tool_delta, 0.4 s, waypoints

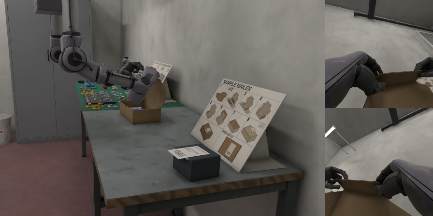R -54 173 1482, 19 21 96, 30 -94 15, 0, tips 16 41 123, 21 53 124, 5 52 125, -12 43 56, -28 41 51. L -124 173 1644, 86 22 -46, -31 94 -14, 23, tips 14 -28 124, 22 -66 125, 5 -66 126, -11 -40 66, -27 -38 59. Base. Camera 420, 1 23 97, 100 -3 0

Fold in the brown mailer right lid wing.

R500499500500500500501t502518492i499490496m500489494r500500500l500500500 L500500499500500500497t501498500i500502500m500504500r500499499l500500500 B500500500
